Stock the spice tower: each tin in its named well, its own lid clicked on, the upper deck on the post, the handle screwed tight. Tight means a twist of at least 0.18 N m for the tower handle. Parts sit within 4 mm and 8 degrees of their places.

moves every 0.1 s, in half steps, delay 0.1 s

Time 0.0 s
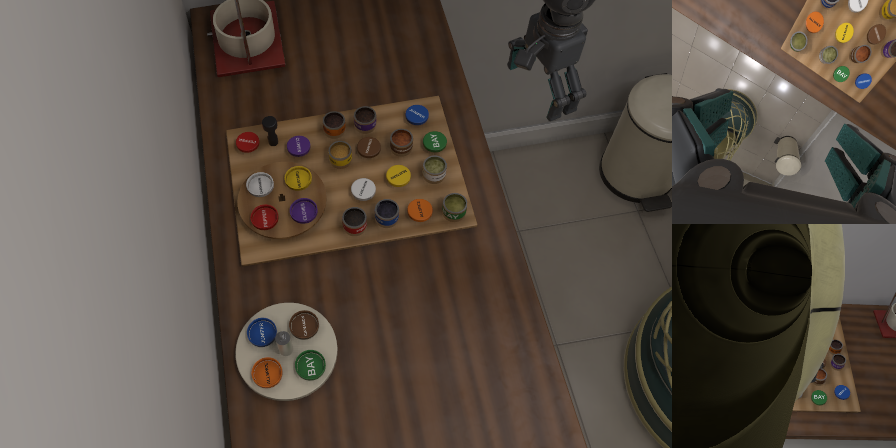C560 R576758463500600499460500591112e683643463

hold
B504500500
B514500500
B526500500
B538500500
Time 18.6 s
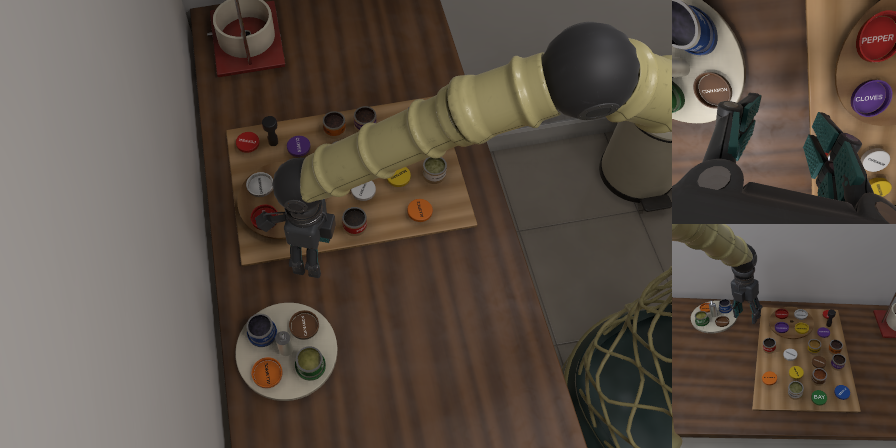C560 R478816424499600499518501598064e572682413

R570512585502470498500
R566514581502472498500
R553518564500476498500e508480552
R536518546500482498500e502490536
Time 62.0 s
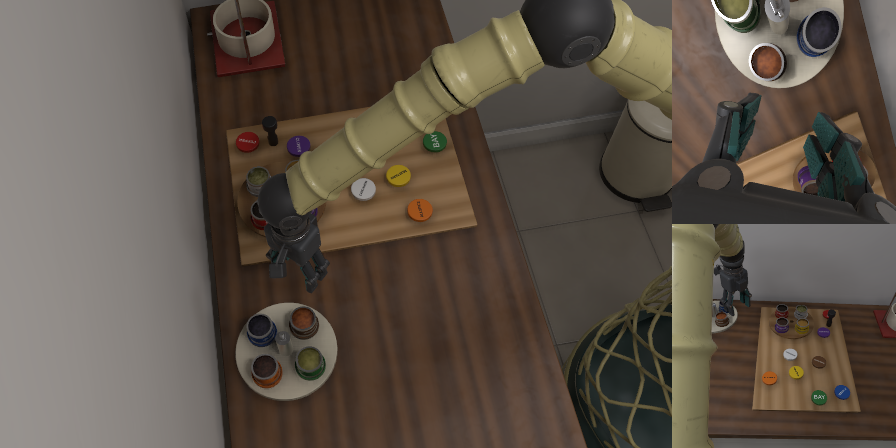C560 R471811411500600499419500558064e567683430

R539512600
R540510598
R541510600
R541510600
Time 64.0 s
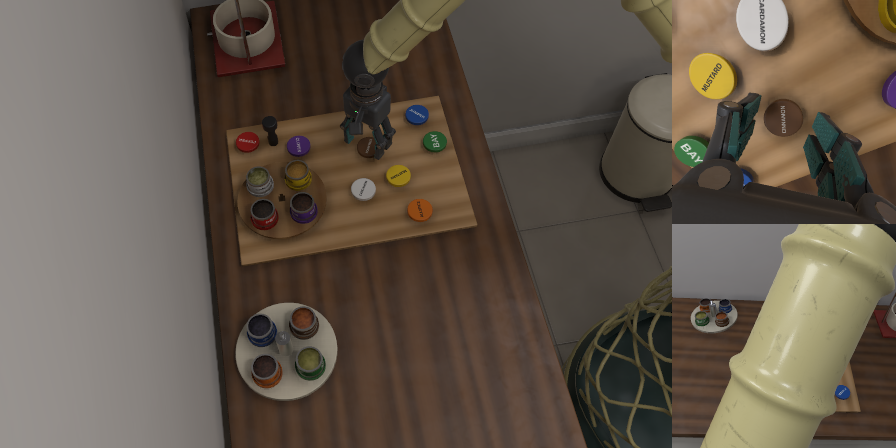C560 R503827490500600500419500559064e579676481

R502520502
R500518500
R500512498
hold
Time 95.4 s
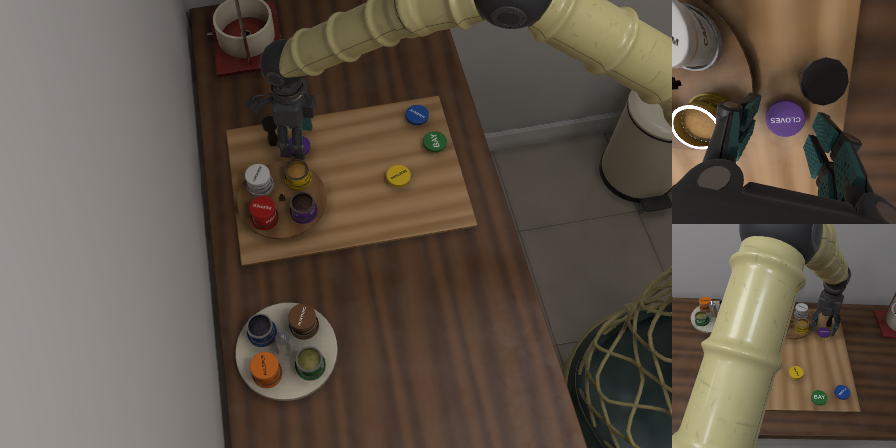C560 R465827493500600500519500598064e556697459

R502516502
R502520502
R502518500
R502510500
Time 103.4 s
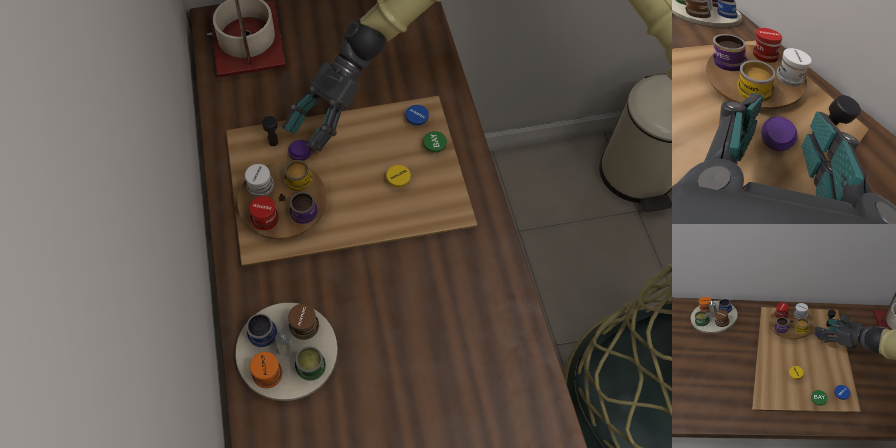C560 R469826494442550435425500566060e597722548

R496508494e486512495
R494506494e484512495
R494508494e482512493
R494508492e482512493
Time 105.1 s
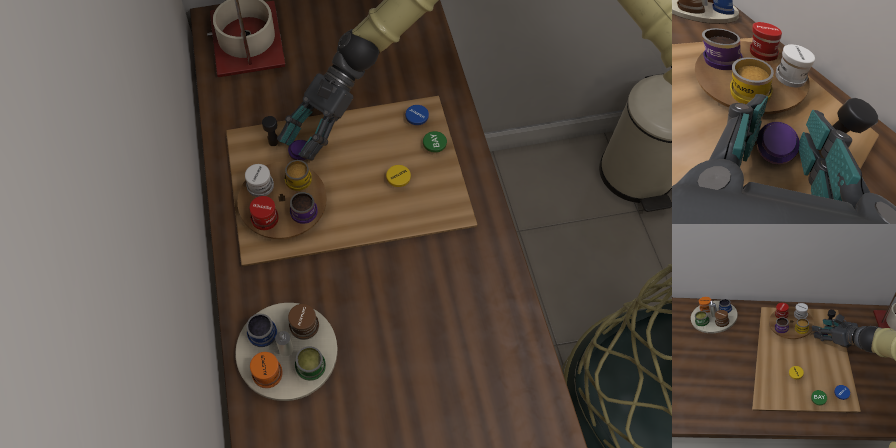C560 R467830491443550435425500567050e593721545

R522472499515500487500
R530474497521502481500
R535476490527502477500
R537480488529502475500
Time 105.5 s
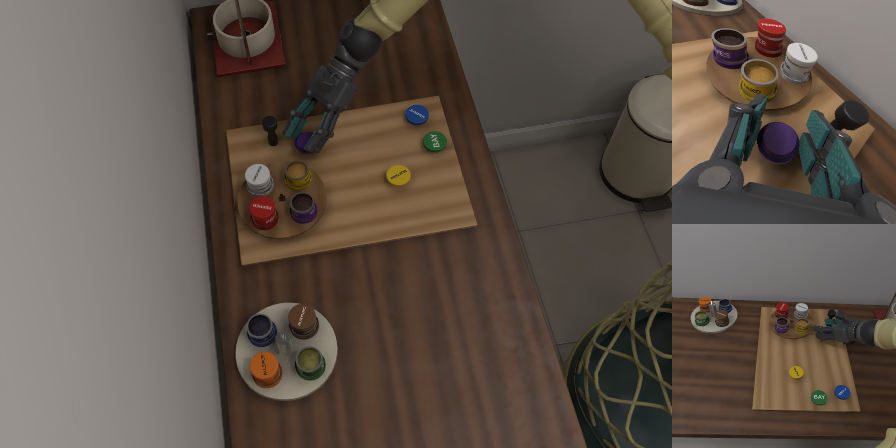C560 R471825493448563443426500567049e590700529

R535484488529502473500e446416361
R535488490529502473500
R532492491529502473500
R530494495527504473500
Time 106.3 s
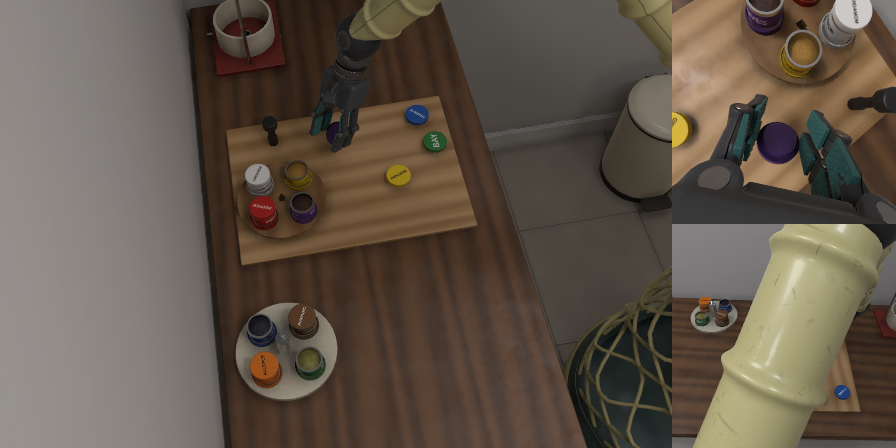C560 R485819489477595478430499571049e573677467

R518510511523508471500e454528358
R522500499525508473500
R524498493527508473500
R522498495525508471500
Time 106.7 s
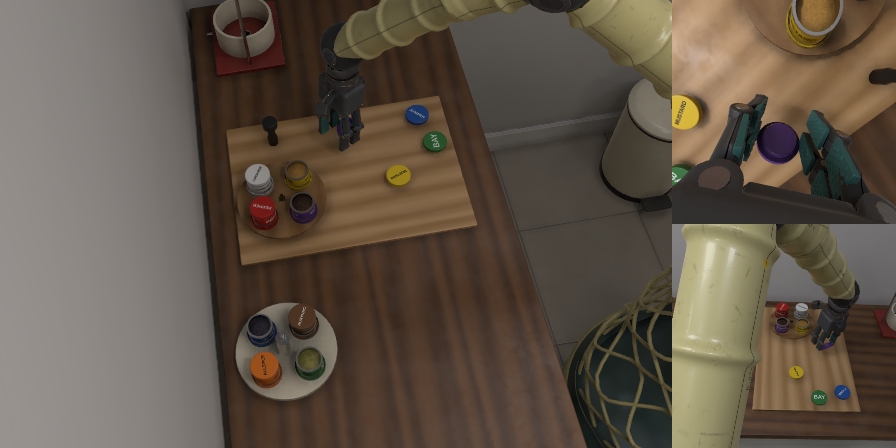C560 R489820492496600496435500576049e565683439

R518504499523510471500
R514512505521510469500
R514508501521510469500e466572418
R516504497523512471500e467576424
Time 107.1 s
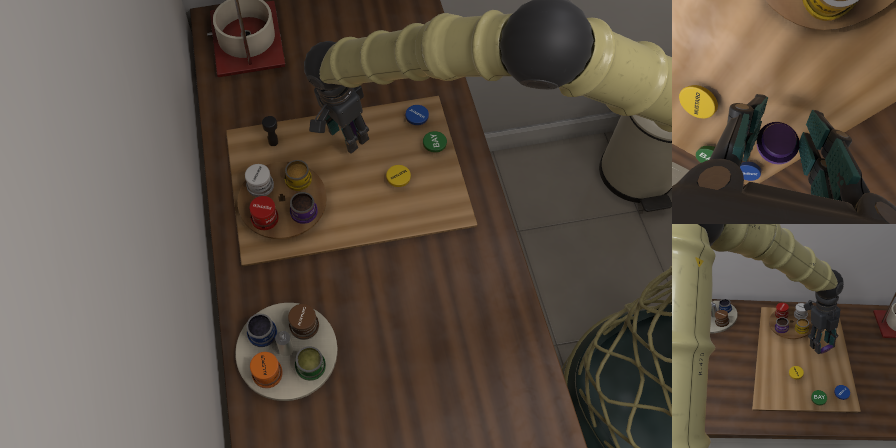C560 R493821491515598511439500580049e560692424

R516504497521512471500e471574441
R514508501519512469500e470576457
R510512502517512469500e469576469
R508514500517514469500
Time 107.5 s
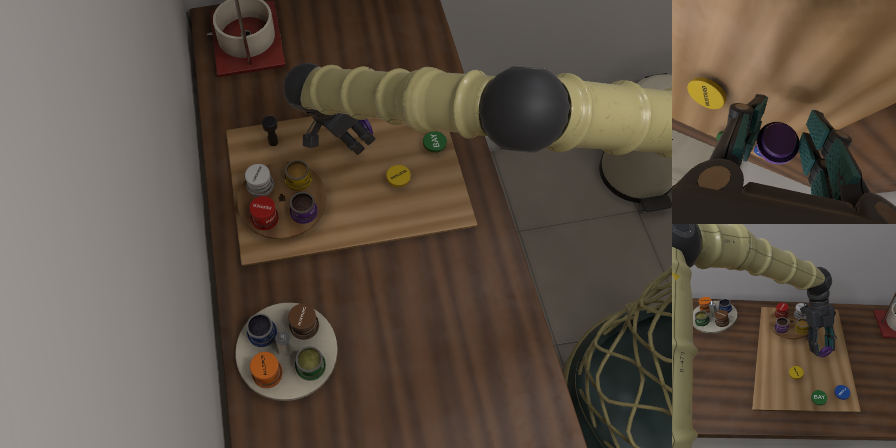C560 R496822491540588524448500585049e552712409

R508512498517514471500
R508514498515514471500
R506512500513510475500
R504510502509508482500
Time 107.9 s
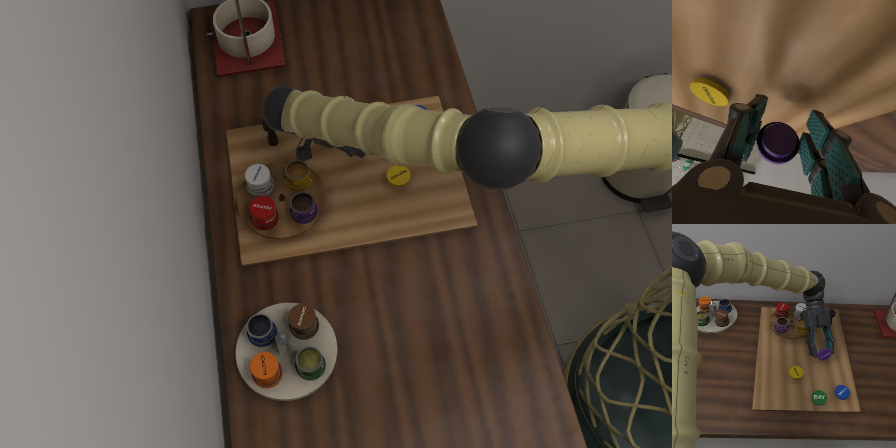C560 R498825491561574529457500590049e546727408

R502504500
R502500500502502498500
hold
hold
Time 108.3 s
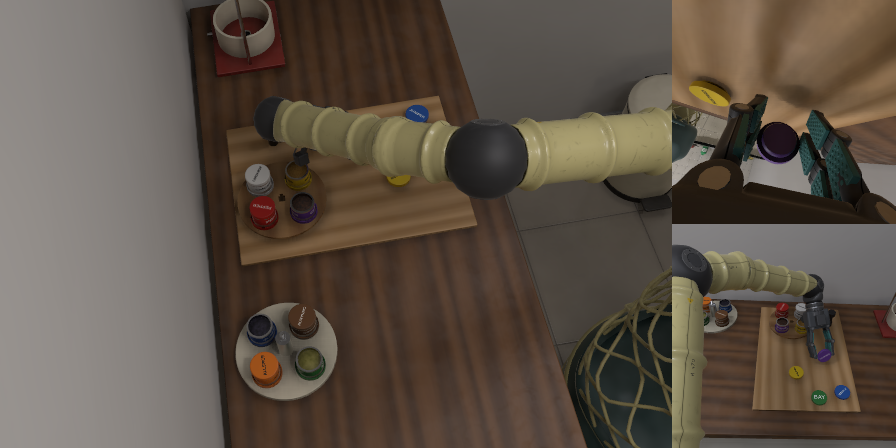C560 R498826491565569530459499591049e545730408

hold
hold
R502498500
R500498502498500500500
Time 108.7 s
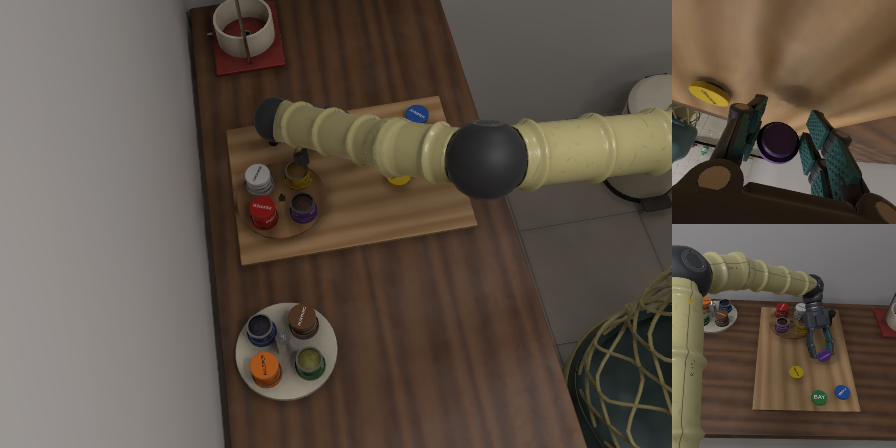C560 R498826491565569530459499591049e545730408

R500498502
hold
hold
hold
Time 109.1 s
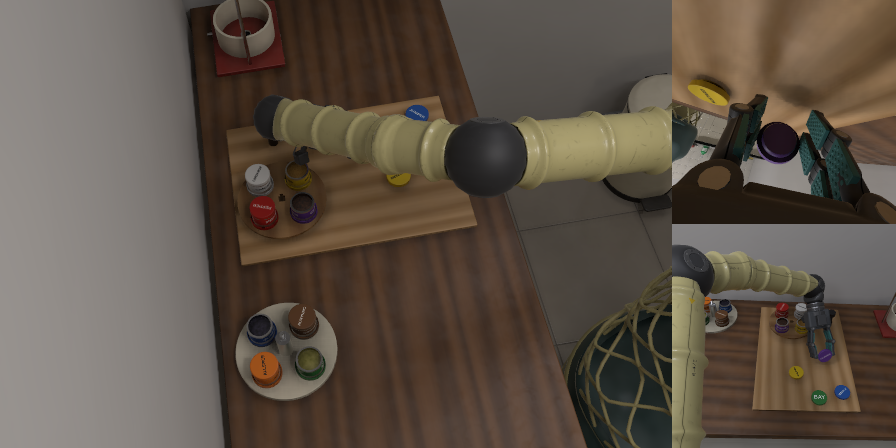C560 R498826492566570529459500591049e545730409

R502500498
R502506500
R500510500
R500510500
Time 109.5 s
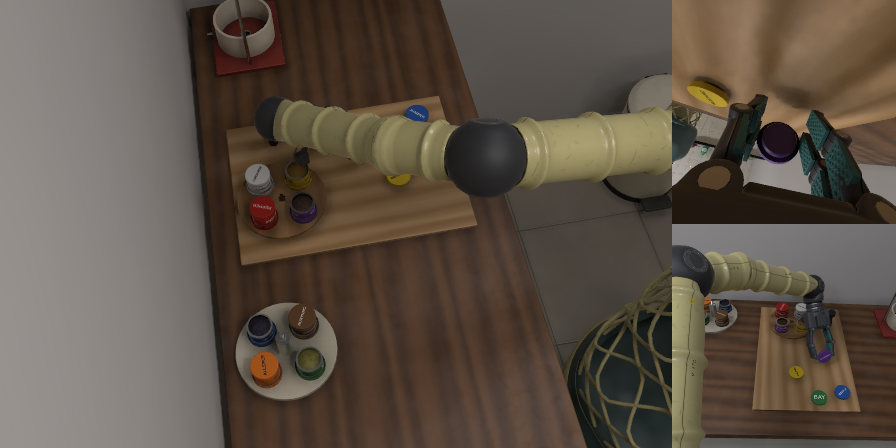C560 R498828492566570529459500591049e544731409

R500510498
R502510498
hold
hold
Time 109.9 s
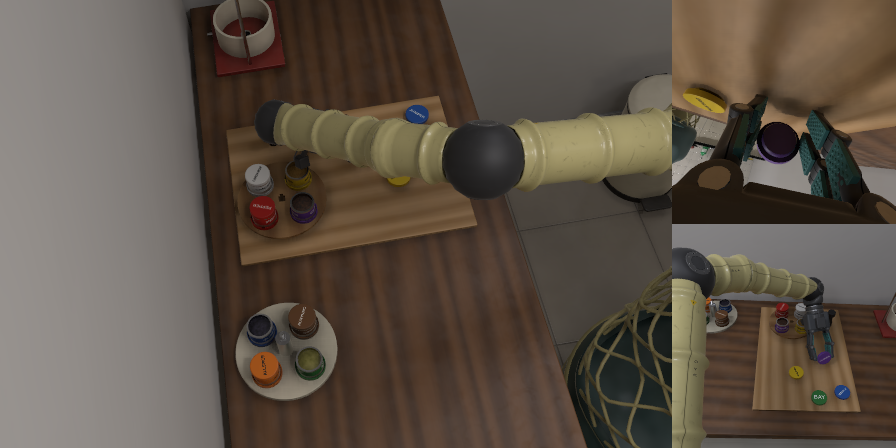C560 R498830492566570529459500591049e544732410

hold
R500500500500500500516
hold
hold
hold
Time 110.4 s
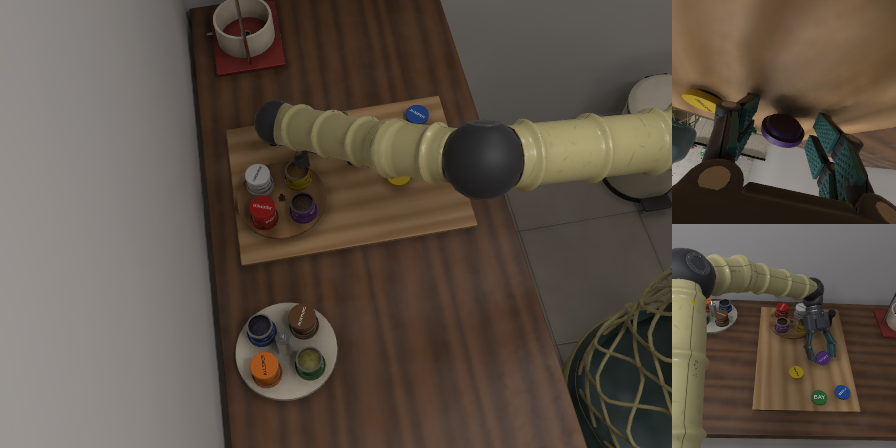C560 R498830492566570529459500591066e544732410

hold
hold
R502496498500500502500e502500492
R502488498496500510500
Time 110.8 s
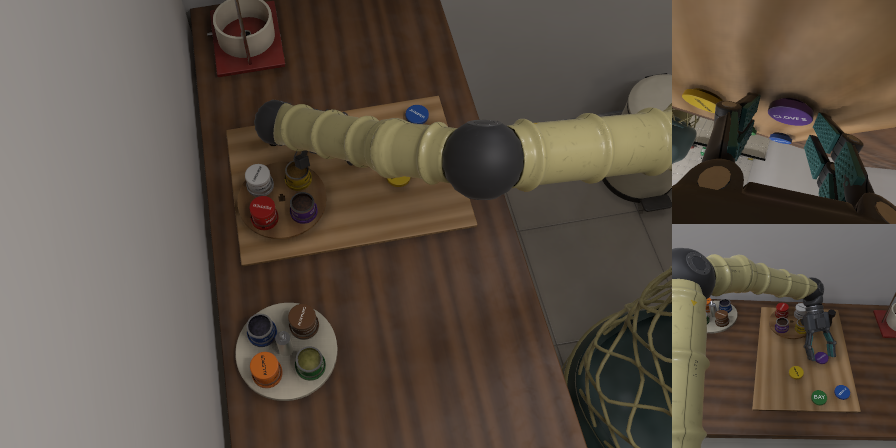C560 R498830492565570529459500591066e544732409

R502482498493502520500
R502478500489504528500
R502482500487506531500
R502486500486510533500
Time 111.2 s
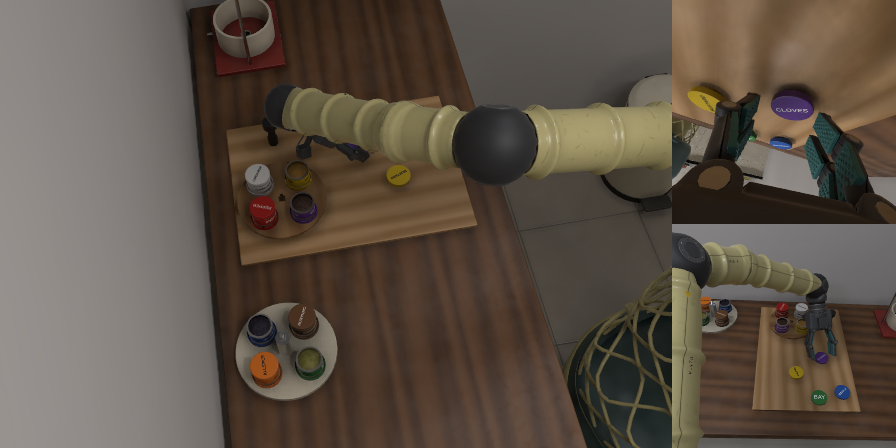C560 R498826492552583522462500592066e548719411

R500490500488512534500e527434517
R500490500488512534500e527436517
R502494498488512536500e529436523
R502498500490512536500
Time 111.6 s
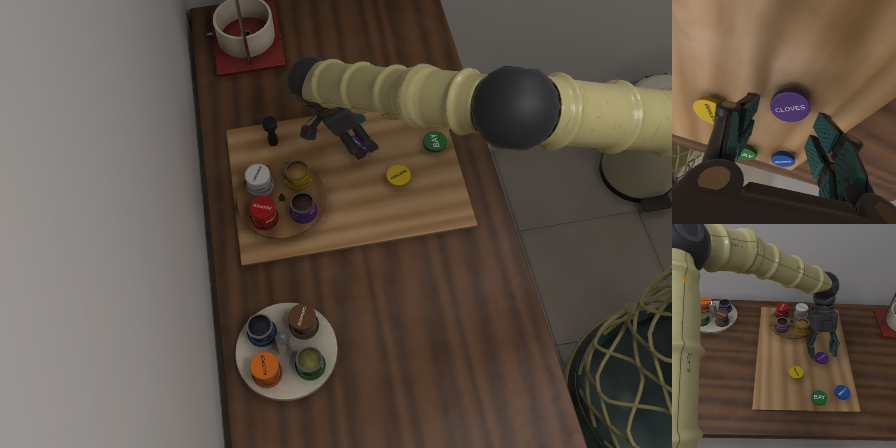C560 R498825492530595510471499596066e554705415

R502502502492514534500
R502502500492514534500
R502504500493514530500
R502502500493510524500
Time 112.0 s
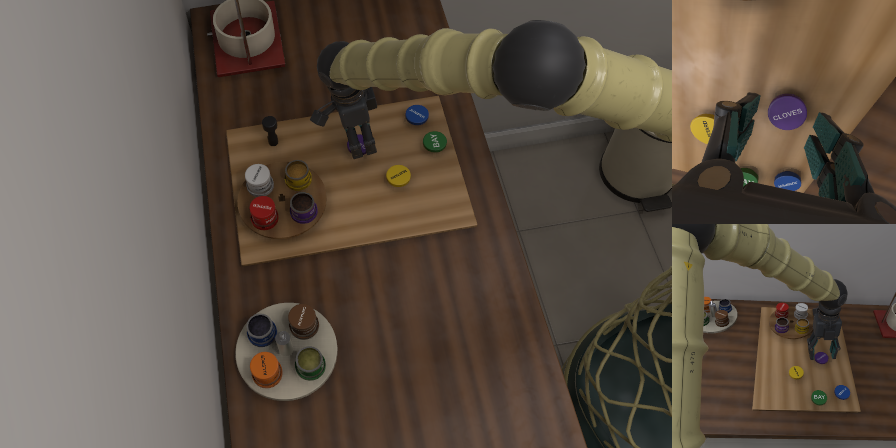C560 R498825492509600503480499598066e559695421

R502500500495506516500
hold
hold
hold
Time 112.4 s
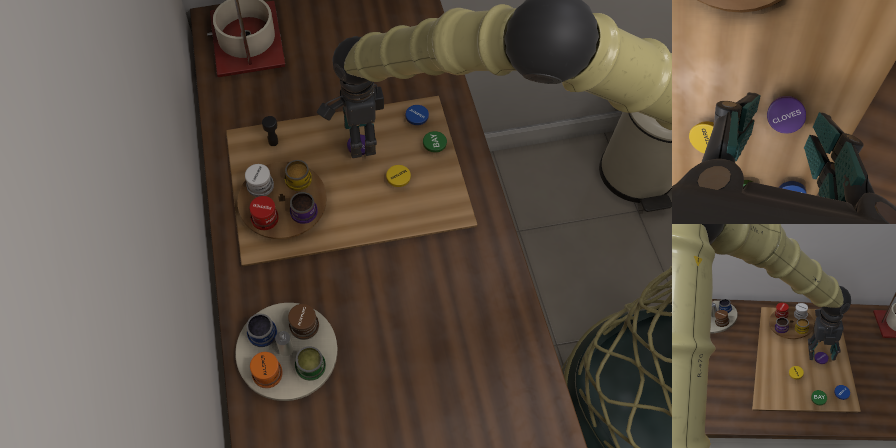C560 R498826492500600500484500599066e562689427

hold
R498510502e492510498
R496520504e486516501
R496526504
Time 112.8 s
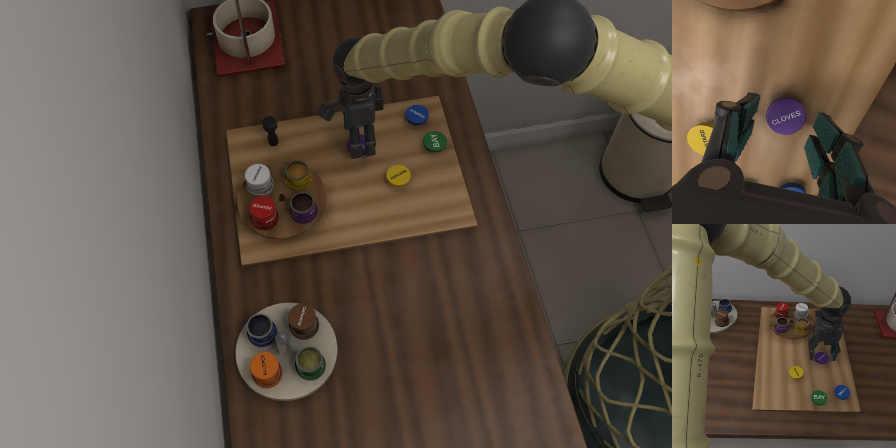C560 R498828492500600500484500599066e561691427

R498524502
R502514500
hold
hold
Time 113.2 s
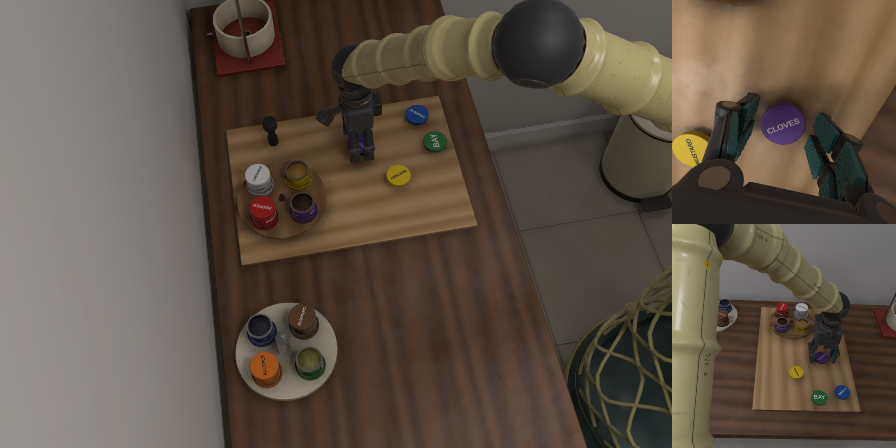C560 R498831493500600500484500599066e559692428

hold
R500498500500500500469
hold
hold
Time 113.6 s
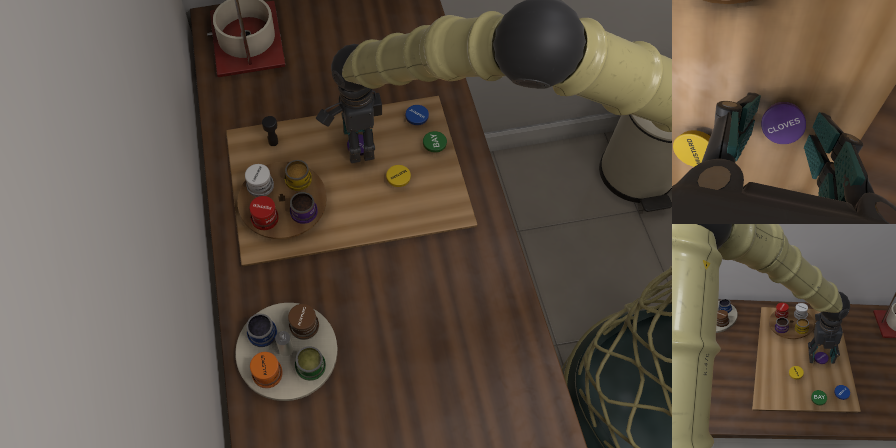C560 R498831493500600500484500599050e559692428

hold
R500496498
R494484490
R485468477
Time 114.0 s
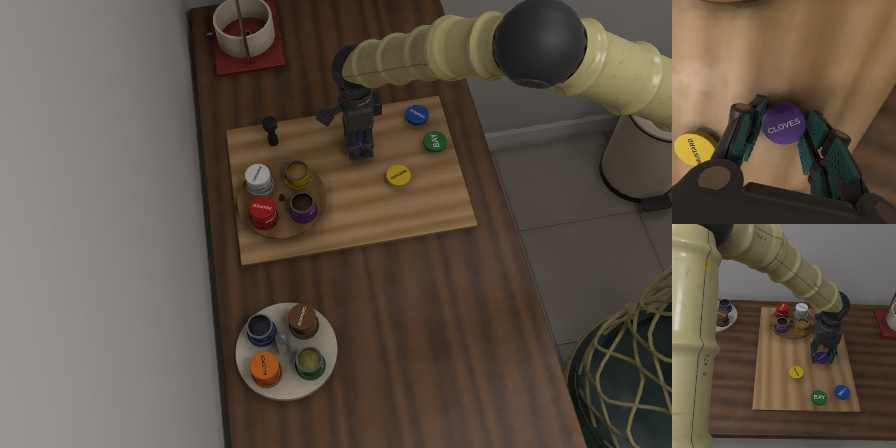C560 R497830492500600500484500599048e560692427

R470458455
R457454434e513502443
R450456422e511508434
R446462417e511510442
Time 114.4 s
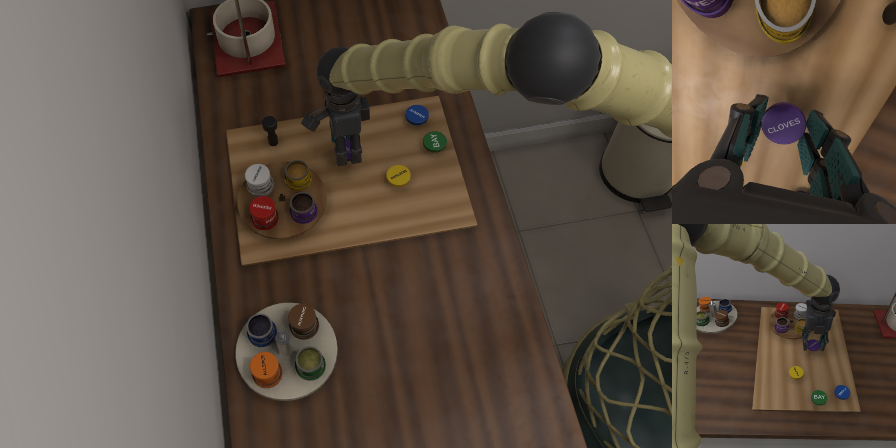C560 R490822481500600500484500599048e562691419

R444464419e508510450
R446464421e506512454
R446472419e504516458
R448482420e500522462
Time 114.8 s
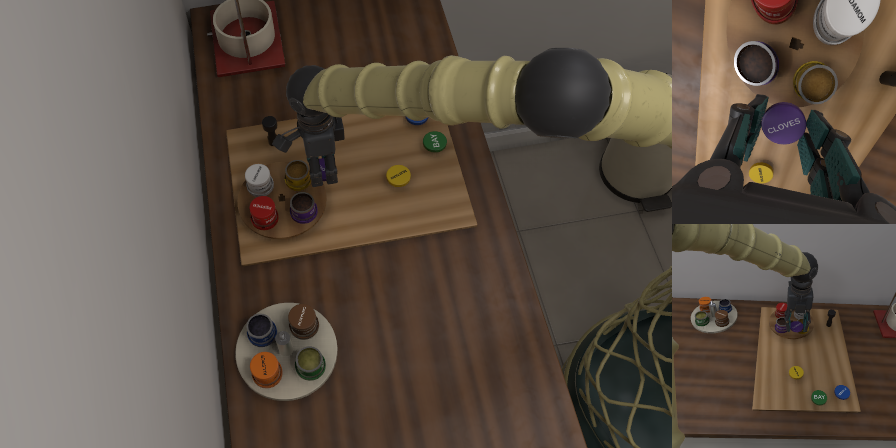C560 R476813462501600500484500599048e564695405

R457498436
R472512459
R487512481
hold
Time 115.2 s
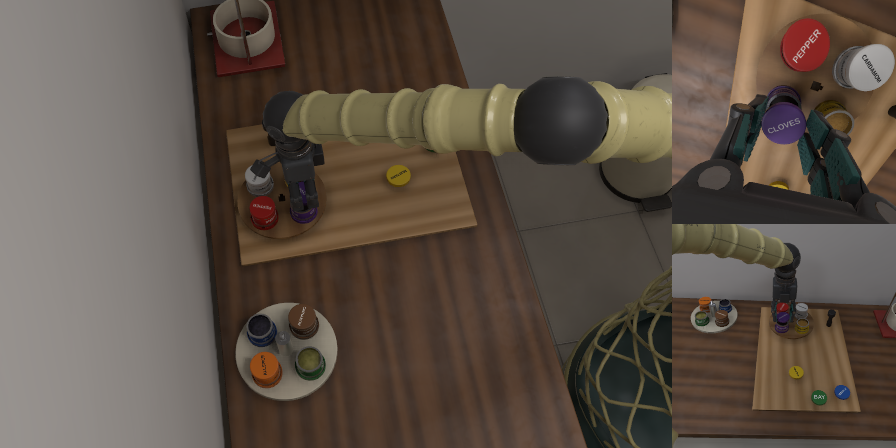C560 R470814452501600500484500599048e563699401

hold
hold
R500512500
R498526500
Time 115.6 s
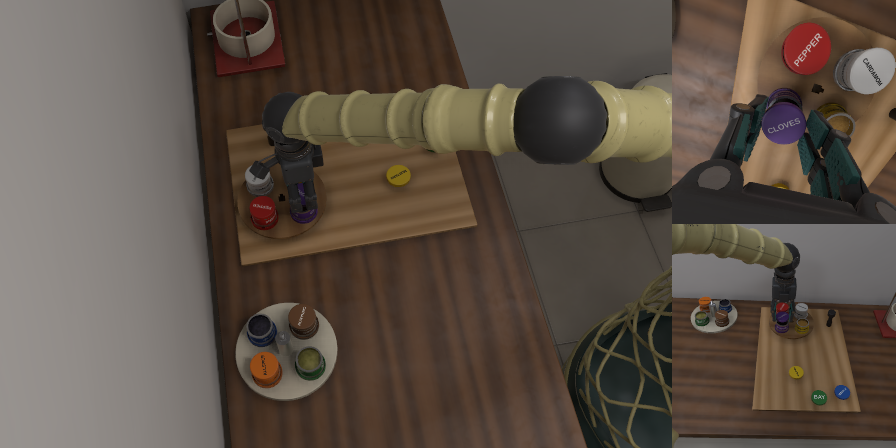C560 R469815451500600500484500599048e563699401

R498530500
R500526500
R502520498
R502518498
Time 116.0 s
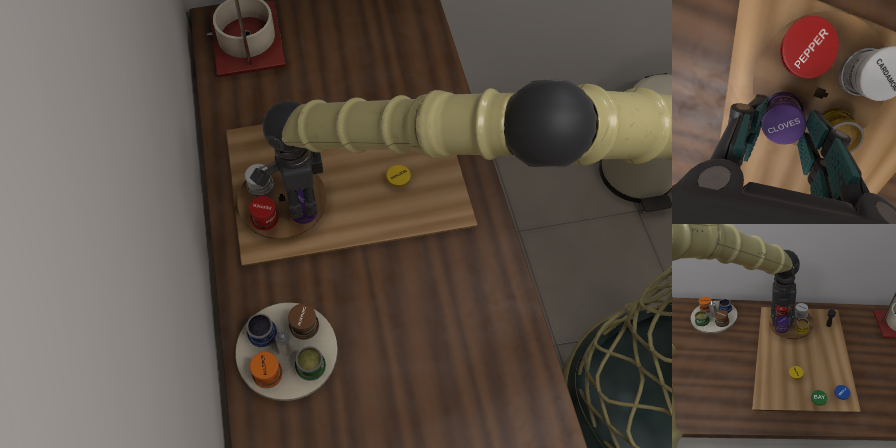C560 R469820451500600500484500599048e561701402

hold
hold
R502508500
R502502500e502504492
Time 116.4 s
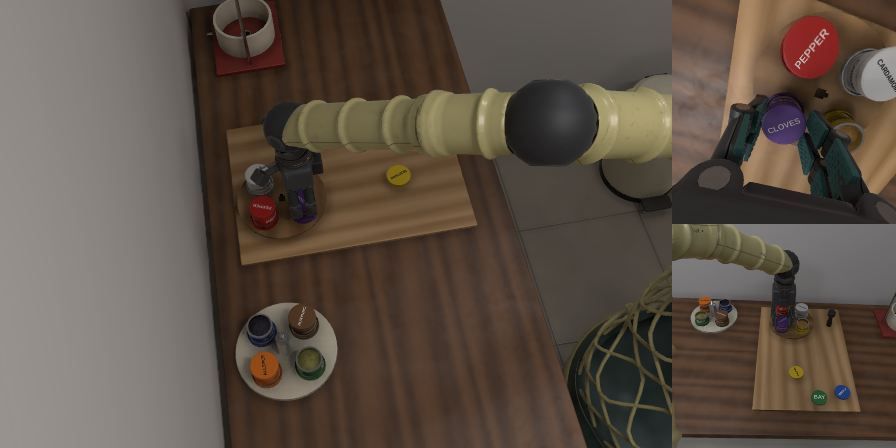C560 R469820451500600500484500599048e561701402

R502500500
hold
hold
R502500500502500500516
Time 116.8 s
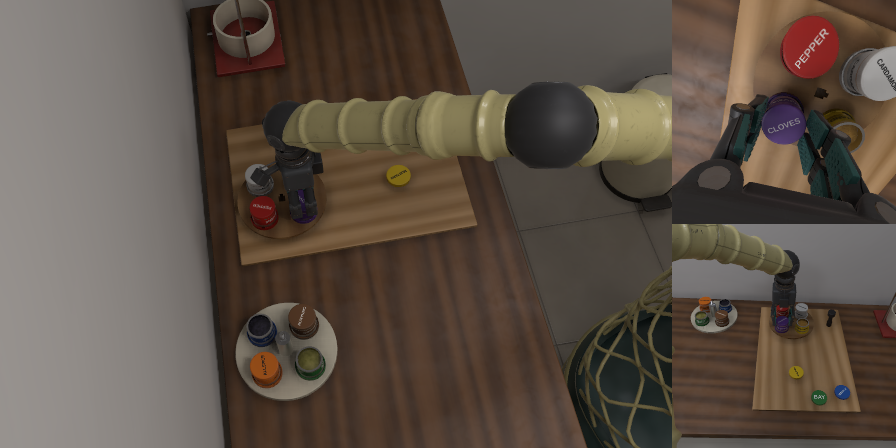C560 R469820452500600500484500599048e561702401

hold
hold
hold
R502488500
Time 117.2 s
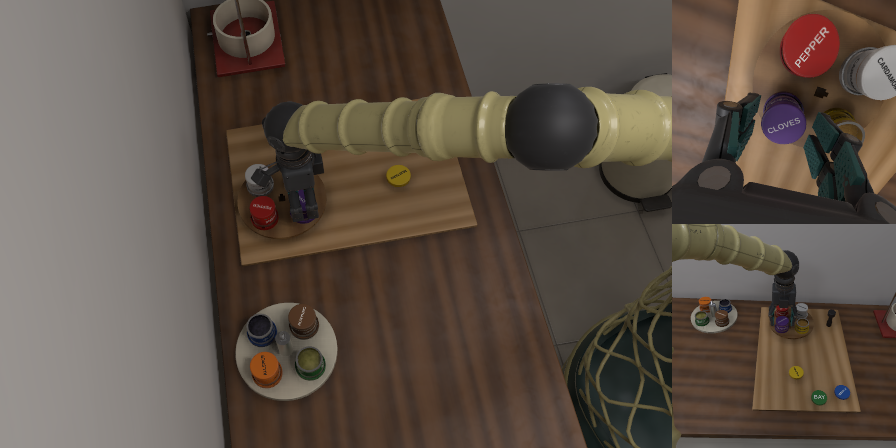C560 R469820452500600501484499599064e561702401

R506470504500502500500
R523460521500506500500
R546464544500510500500
R563480561500514500500e519464513
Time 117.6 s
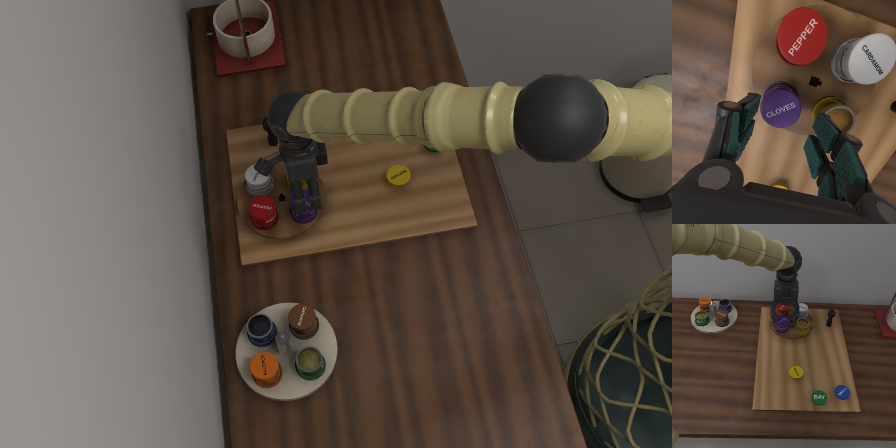C560 R474813457500600501488499599064e565696403

R573498569500518500500e515472515
R575512571500520500500e511474523
R577516574500518500500e505478528
R575514573500518500500e505480528
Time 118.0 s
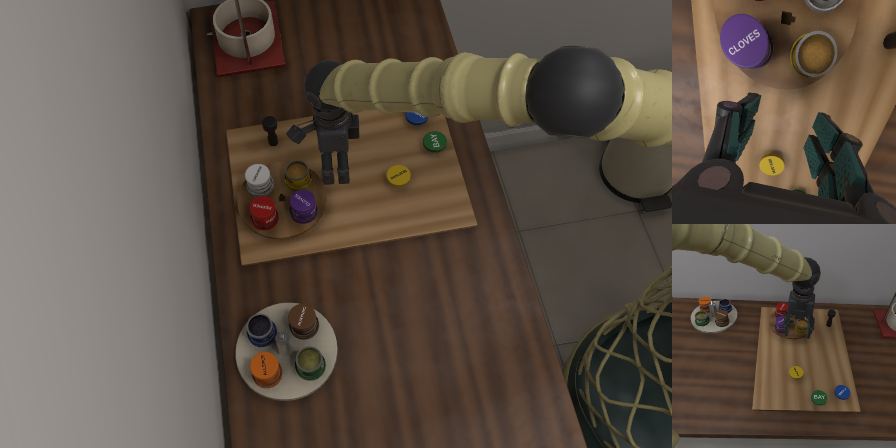C560 R488815470499600500500500600064e567691406

R577516572500520498500e503484532
R577516572500518498500e500484536
R575514573502518500500e500484538
R575516573502518500500e498486542
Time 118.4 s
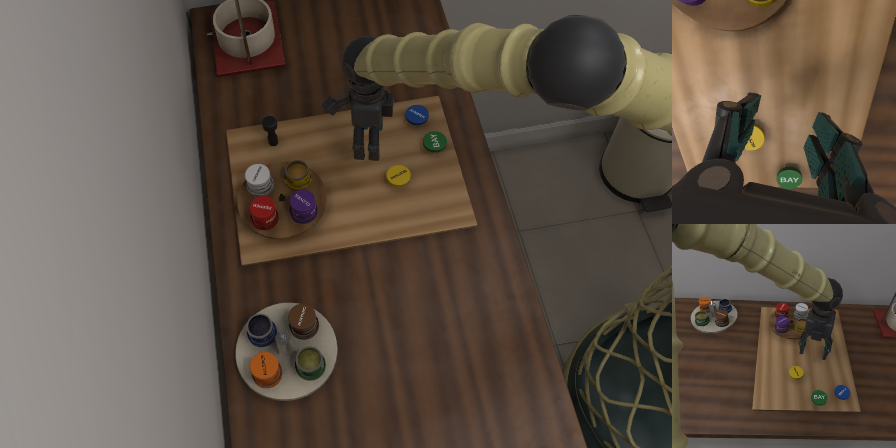C560 R507819488499600500516500599064e568685416

R577516572500518498500e498488546
R575518569500518498500e496490550
R573522569500520500500e496494552
R563522561502516500500e494498548
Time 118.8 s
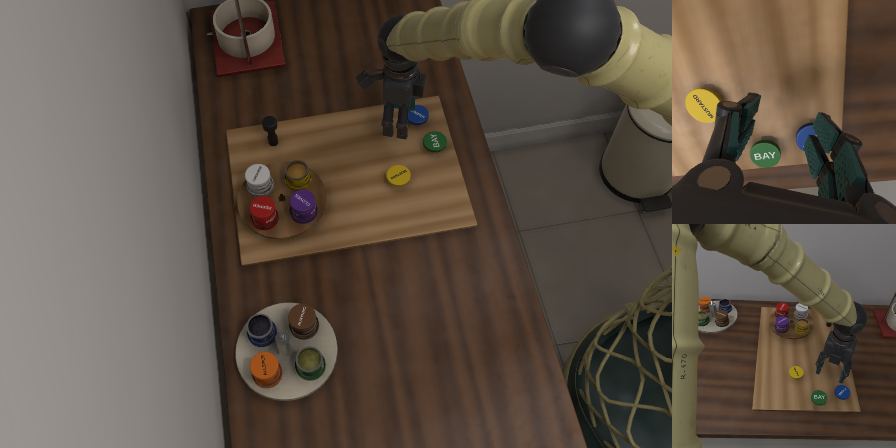C560 R523823504499600500530501595064e567683428

R548520546502512498500
R527512525500508498500
R514506509
R504500500502500500500
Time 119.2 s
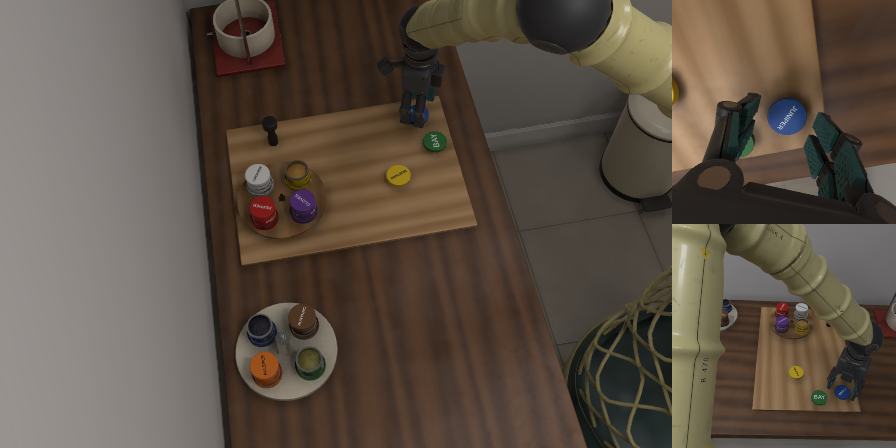C560 R530826511500600499536500593064e566683434

R500498498
hold
hold
hold
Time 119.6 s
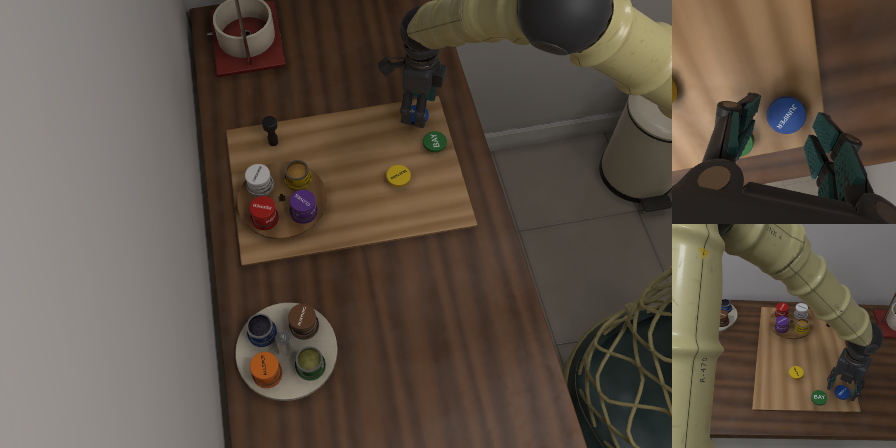C560 R530826511500600500535500594064e566683433

R498500500
hold
hold
hold
R502508502
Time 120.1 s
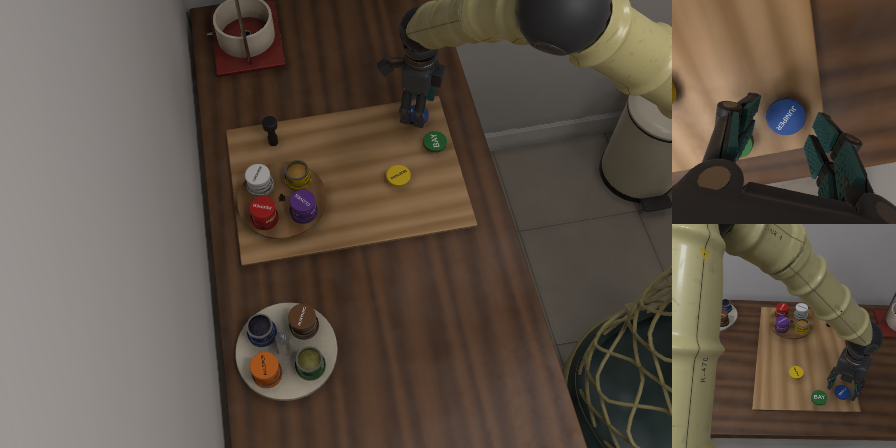C560 R530826511500600500535500594064e566683433

R500516504
R500522504
R500520500
R502512498
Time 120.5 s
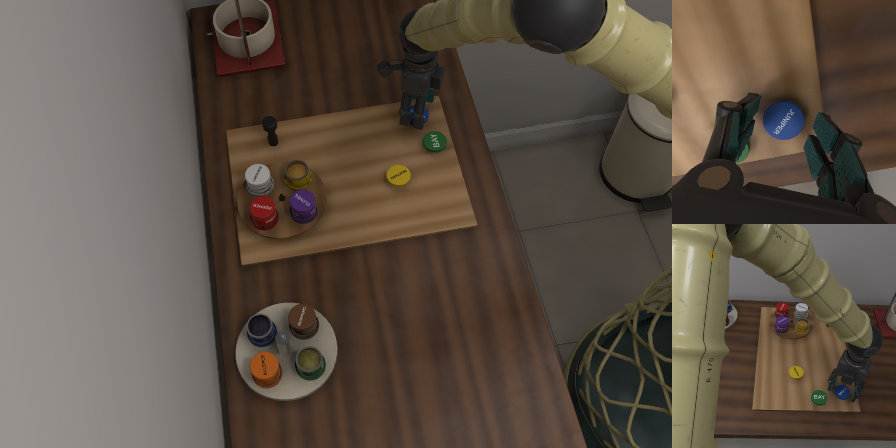C560 R530829512500600500535500593064e565684436

hold
hold
hold
R500500500500500500471
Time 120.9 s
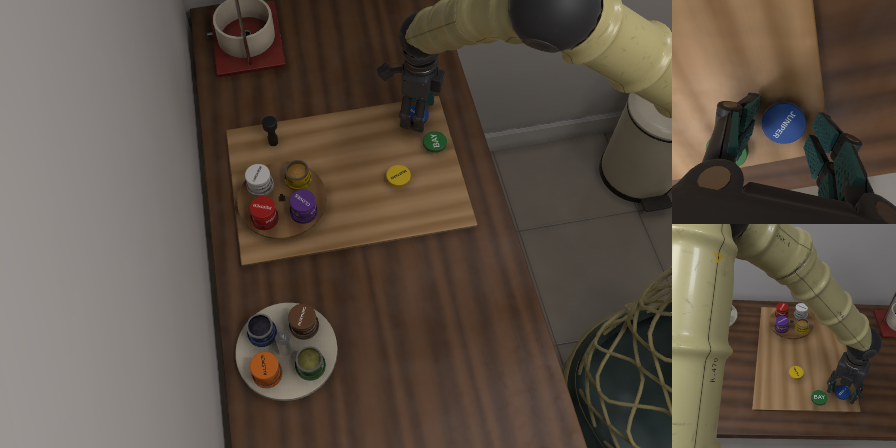C560 R530831512500600500535500593064e564685437

hold
hold
hold
R500496498
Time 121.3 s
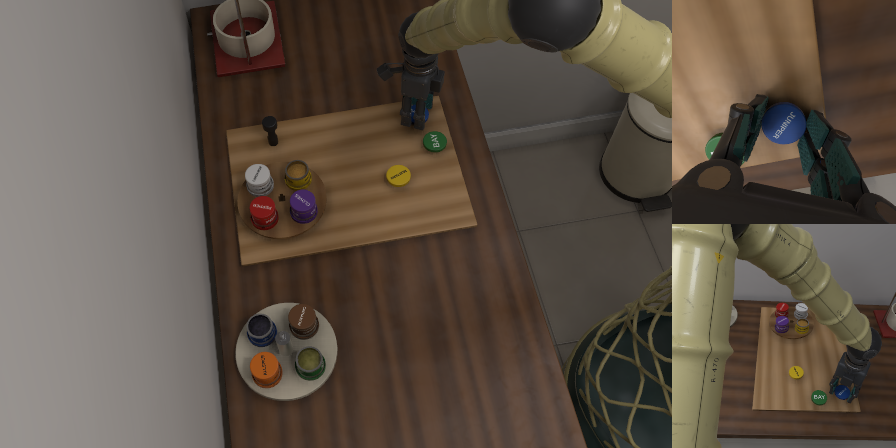C560 R530831512500600500535500593048e564685437

R498482494
R493468486e509492468
R476464459500502500500e511498442
R457470432500504500500e509504426
